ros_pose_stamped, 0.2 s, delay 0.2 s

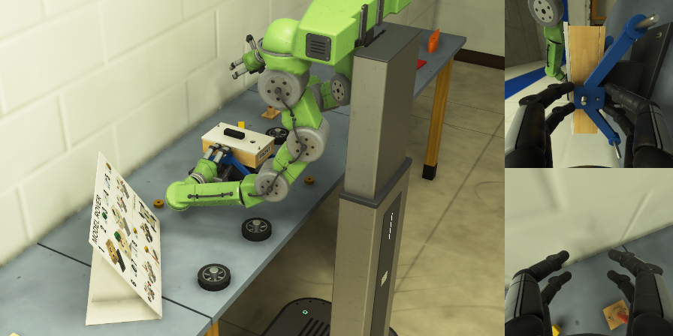R 614 -470 184, 71 -29 -64, -38 -93 0, 57, tips 18 -36 146, 18 36 147, -18 37 147, -18 -37 146. L 381 21 121, 0 -100 0, 0 0 -100, 43, tips 18 30 146, 18 -29 146, -18 -29 146, -18 30 146. Base. Camera -684 1652 1293, 43 -73 -53, -86 -51 0
right_pose: {position: {x: 0.6142, y: -0.4703, z: 0.1845}, orientation: {x: 0.888, y: -0.173, z: 0.417, w: 0.082}}
right_gripper: {position: 0.0569}
right_thumb: {thumb_x: 0.0184, thumb_y: -0.0365, thumb_z: 0.1462}
right_index: {index_x: 0.0184, index_y: 0.0364, index_z: 0.1468}
right_middle: {middle_x: -0.0184, middle_y: 0.0372, middle_z: 0.1470}
right_ring: {ring_x: -0.0184, ring_y: -0.0366, ring_z: 0.1462}
left_pose: {position: {x: 0.3809, y: 0.0205, z: 0.1206}, orientation: {x: -0.001, y: 0.707, z: -0.708, w: 0.002}}
left_gripper: {position: 0.0428}
left_thumb: {thumb_x: 0.0180, thumb_y: 0.0298, thumb_z: 0.1461}
left_index: {index_x: 0.0184, index_y: -0.0290, index_z: 0.1456}
left_middle: {middle_x: -0.0184, middle_y: -0.0288, middle_z: 0.1456}
left_ring: {ring_x: -0.0184, ring_y: 0.0300, ring_z: 0.1460}
base: {forward: 0.0000, left: 0.0000, turn_left: 0.000}

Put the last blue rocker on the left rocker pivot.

right_pose: {position: {x: 0.6141, y: -0.4703, z: 0.1845}, orientation: {x: 0.888, y: -0.173, z: 0.417, w: 0.082}}
right_thumb: {thumb_x: 0.0184, thumb_y: -0.0361, thumb_z: 0.1463}
right_ring: {ring_x: -0.0184, ring_y: -0.0361, ring_z: 0.1463}
left_pose: {position: {x: 0.3806, y: 0.0107, z: 0.1207}, orientation: {x: -0.001, y: 0.706, z: -0.708, w: 0.002}}
left_gripper: {position: 0.0281}
left_thumb: {thumb_x: 0.0180, thumb_y: 0.0185, thumb_z: 0.1434}
left_index: {index_x: 0.0184, index_y: -0.0124, index_z: 0.1413}
left_middle: {middle_x: -0.0184, middle_y: -0.0122, middle_z: 0.1413}
left_ring: {ring_x: -0.0184, ring_y: 0.0129, ring_z: 0.1420}
base: {forward: 0.0000, left: 0.0001, turn_left: 0.000}
